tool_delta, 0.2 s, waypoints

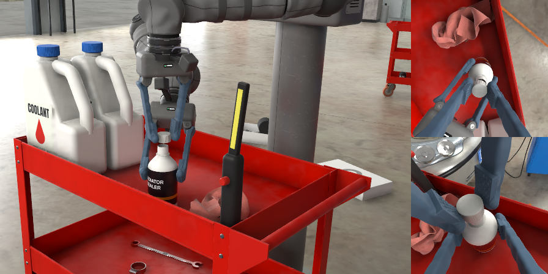R -75 380 961, -8 64 -76, -99 0 11, 58. L -73 299 964, 0 100 1, -92 0 -39, 26. Camera 1147, 1 30 95, 100 -3 0

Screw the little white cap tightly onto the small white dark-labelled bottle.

R500500500500500500492 L501502503500500500491
